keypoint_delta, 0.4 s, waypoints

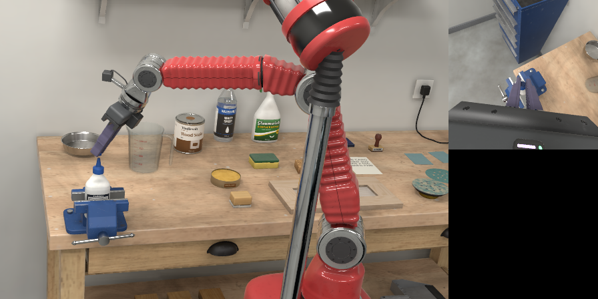R -252 736 1644, -46 87 18, 35 -1 94, 14. Camera 999, 4 39 92, 99 -11 0

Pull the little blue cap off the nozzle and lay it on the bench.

R500485500505500513495500487
